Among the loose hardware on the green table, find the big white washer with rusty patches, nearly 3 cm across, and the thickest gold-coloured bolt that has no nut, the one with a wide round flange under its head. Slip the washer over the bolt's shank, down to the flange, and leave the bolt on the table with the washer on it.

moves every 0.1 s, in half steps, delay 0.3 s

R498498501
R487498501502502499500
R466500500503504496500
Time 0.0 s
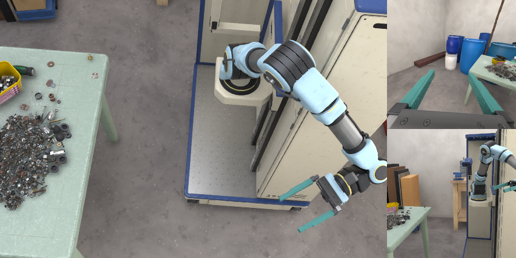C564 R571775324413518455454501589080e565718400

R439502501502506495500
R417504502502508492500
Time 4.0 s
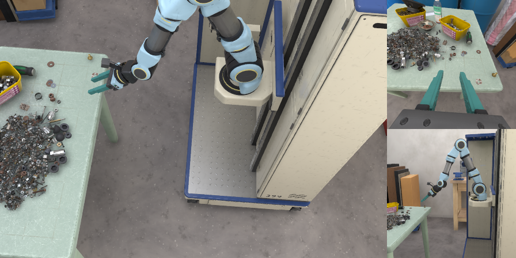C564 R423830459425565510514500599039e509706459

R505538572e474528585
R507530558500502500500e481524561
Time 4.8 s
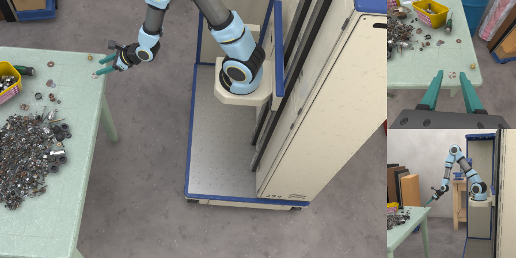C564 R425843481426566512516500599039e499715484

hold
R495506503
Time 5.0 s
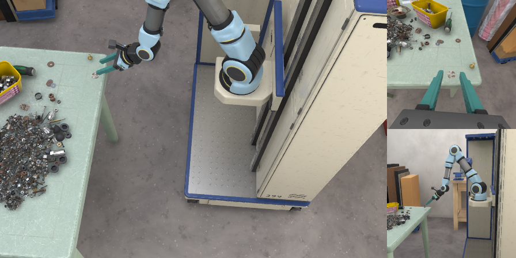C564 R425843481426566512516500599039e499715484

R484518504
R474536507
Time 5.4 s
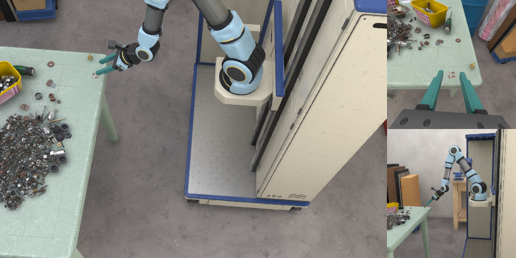C564 R422846482426566512516500599039e496717486

R481540506
R490528503
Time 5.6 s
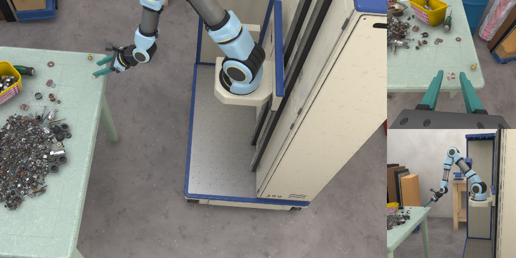C564 R420851483426566512516500599039e490722488

R496520500
R498514501
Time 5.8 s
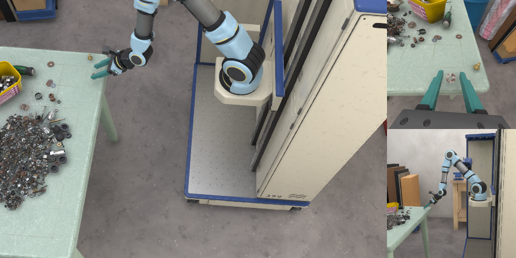C564 R417855483426566512516500599039e486727490

R500508500
R500510500
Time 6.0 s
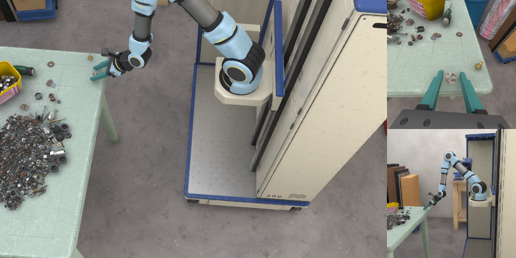C564 R417858483426566512516500599038e484729491

hold
hold
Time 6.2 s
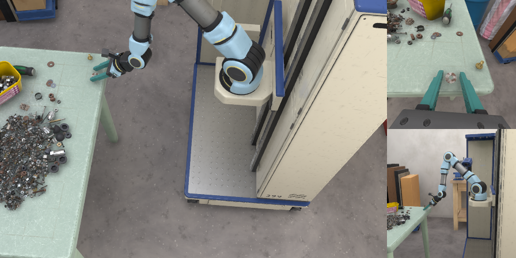C564 R417858483425565512515500599038e484729491

R500510500501502497482
hold
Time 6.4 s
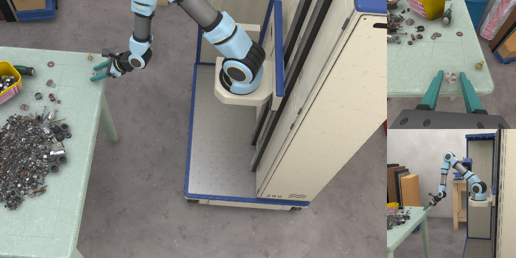C564 R417858483425565511515500599038e484730491

hold
hold
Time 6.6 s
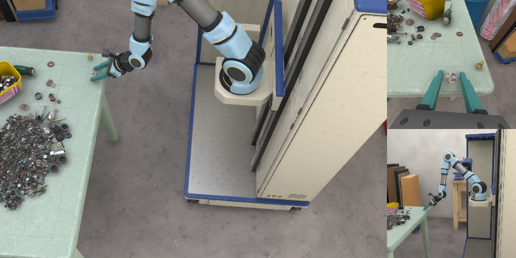C564 R416858483425565512516500599035e483730491

R500508504
R501498506501500497492
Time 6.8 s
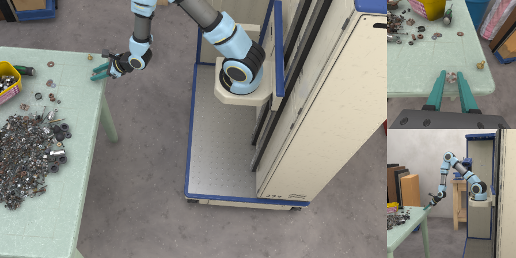C564 R416858483425565512516500599026e483730491

R500482509
R495462516500502500500
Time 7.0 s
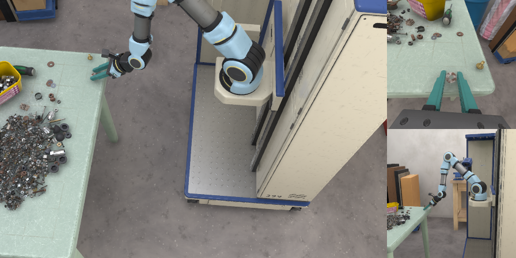C564 R416858483425565512516500599026e483730491

R493450529500506500500
R486454549500510500500
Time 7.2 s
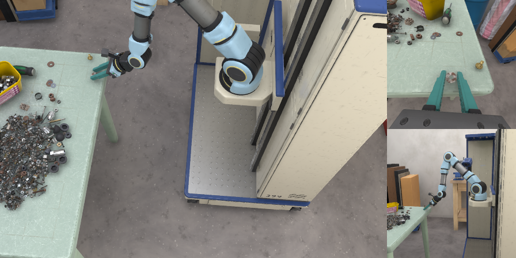C564 R416857484426566512516500599026e485728491

R482464562501512502500
R480482563499512503500
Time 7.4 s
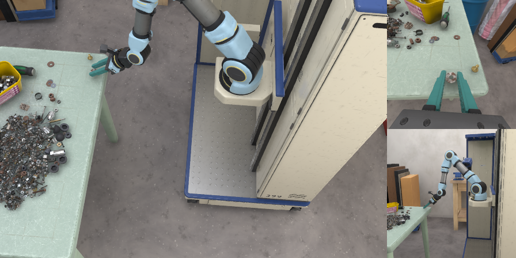C564 R415851487426566513518500598026e489724490

R484496554499510503500
R489508538501508502500
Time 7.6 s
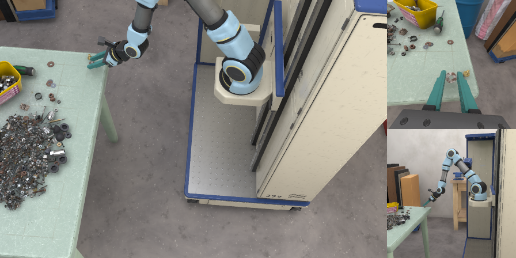C564 R413847494426566517522500597026e492722491

R494512522
R497510511
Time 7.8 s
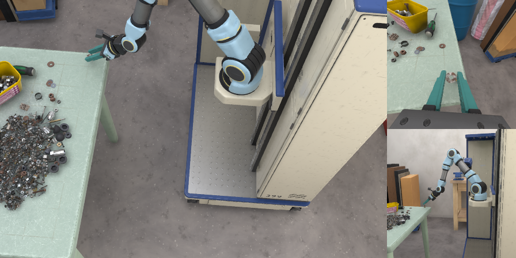C564 R411847501427565520527500596026e493722493

Re495502496
hold
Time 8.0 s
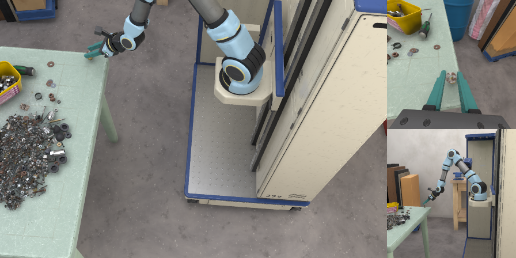C564 R411849502427565521528500596026e491724494

hold
hold
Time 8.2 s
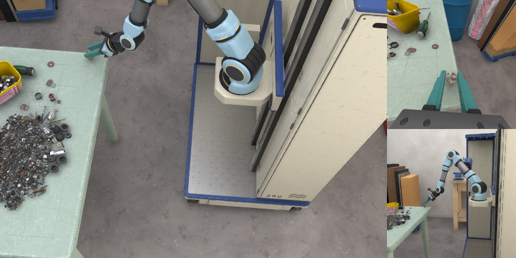C564 R410849503427565521528500596026e491724494

hold
hold
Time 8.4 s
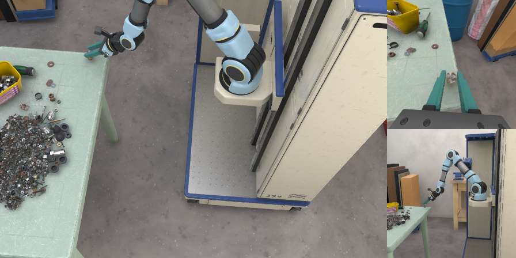C564 R410849503427565521528500596026e491724494

R502496499
hold
R500498500
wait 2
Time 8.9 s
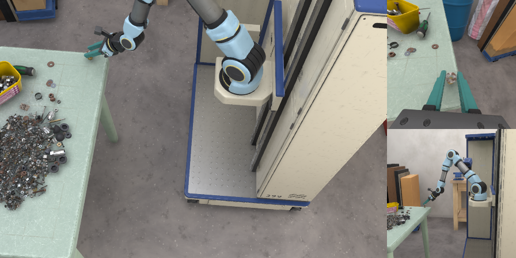C564 R411849503427565521528500596026e491724494

R500502500
R500506500
R500510500
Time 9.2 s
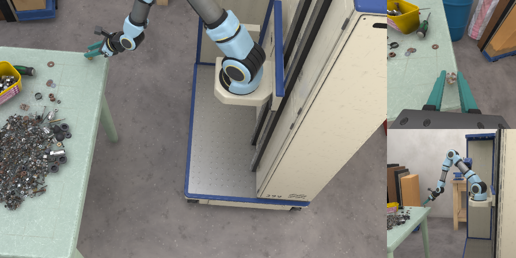C564 R410849503427565521528500596026e491724494

R498512501
R496514502
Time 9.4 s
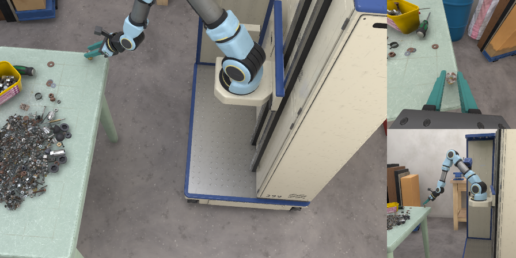C564 R410850503427565521528500596026e491725494

R498516501
R502516499
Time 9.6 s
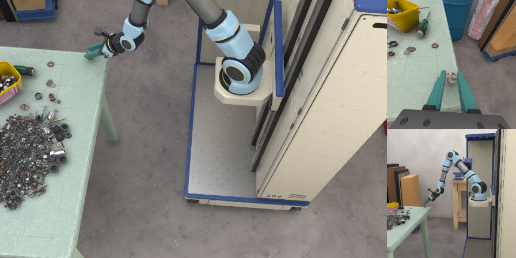C564 R410851503427565521528500596026e490726495

R502516499
R500514500
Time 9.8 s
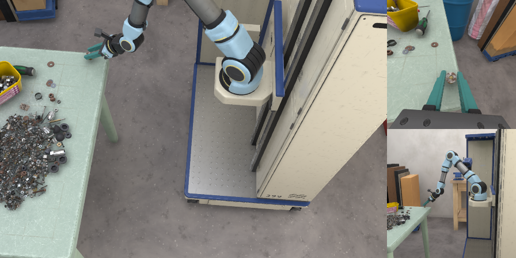C564 R410853503427565521528500596026e488727495

R500510500
R503506501
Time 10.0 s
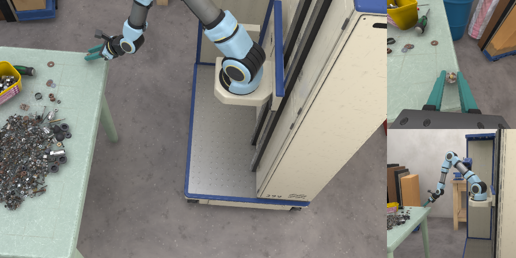C564 R410855503427565521528500596026e487729496

hold
hold
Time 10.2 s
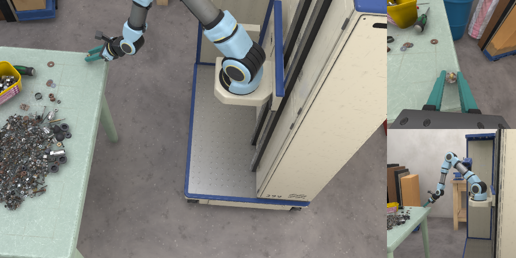C564 R410856503427565521528500596026e486730496

R500500500500500500512
hold
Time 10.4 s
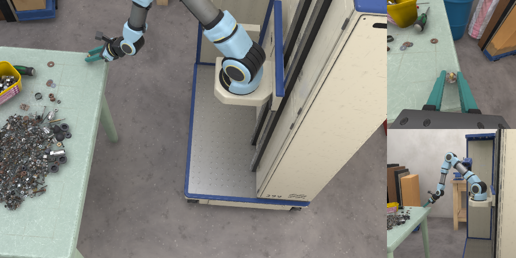C564 R410856503426564521528500596026e486730497

R500500500
hold
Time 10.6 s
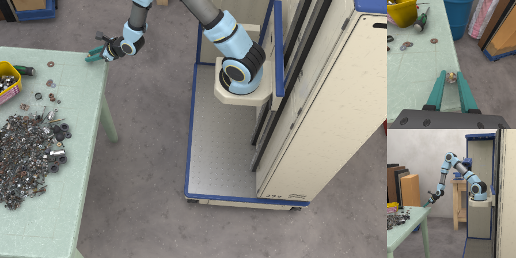C564 R410856503426564521528500596030e486730497

hold
R504488500
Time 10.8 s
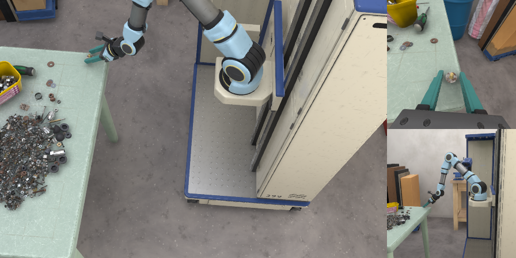C564 R410856503426564521528500596038e486730497

R510474497500500500512
R521456493
R535438490
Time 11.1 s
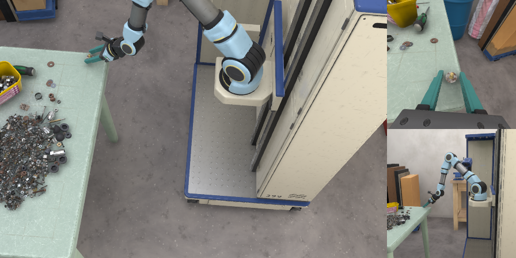C564 R410856503426564521528500596038e486729497

R550432486e564436463
R558436484e562436447
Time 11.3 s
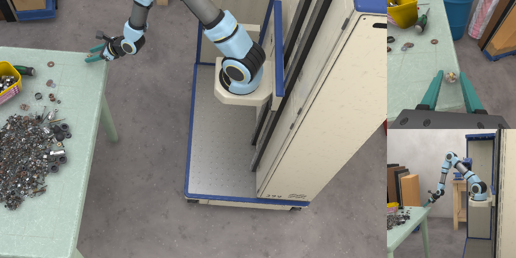C564 R411853503426564521528500596047e490726495

R553448485e556448453
R543462488
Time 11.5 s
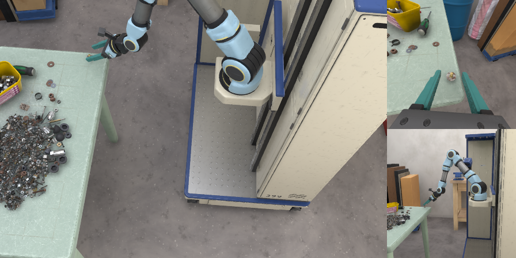C564 R416846501426564521528500596050e497719491

R527478495
R511492499
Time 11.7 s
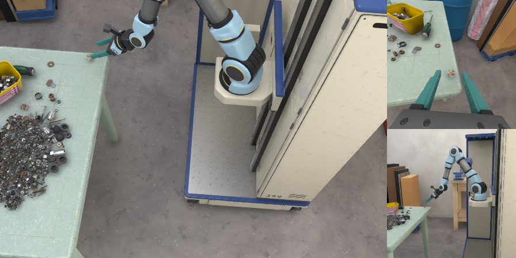C564 R422839499426564521528500596050e503713486

R502498499
hold
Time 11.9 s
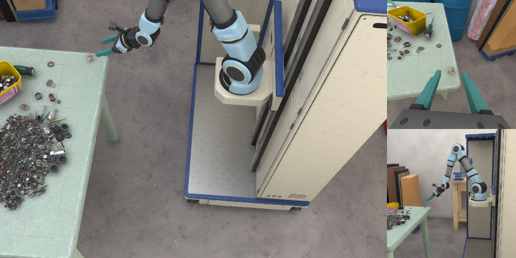C564 R426836498426564521528500596050e507710484

hold
hold
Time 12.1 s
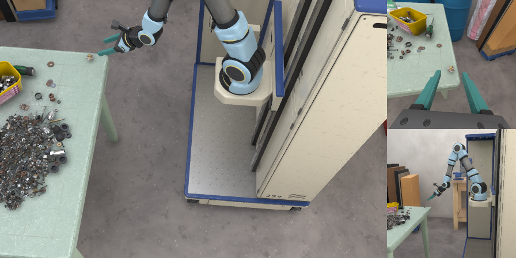C564 R427835498426564521528500596050e507710484

hold
hold
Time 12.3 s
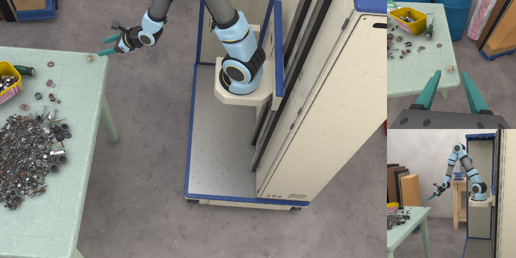C564 R427835498426564521528500596050e507710484

hold
hold
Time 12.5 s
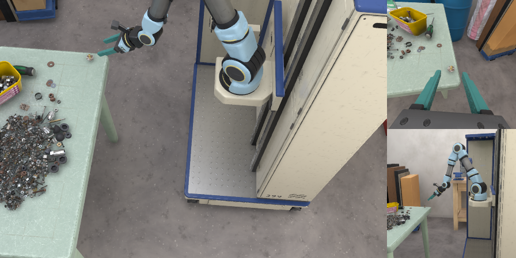C564 R427835498426564521528500596050e507710484

hold
hold
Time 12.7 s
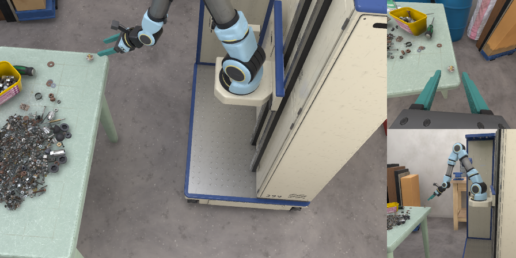C564 R427835498426564521528500596050e507710484

hold
hold
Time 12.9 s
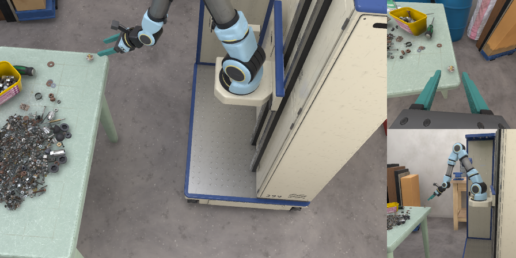C564 R427835498426564521528500596050e507710484

done
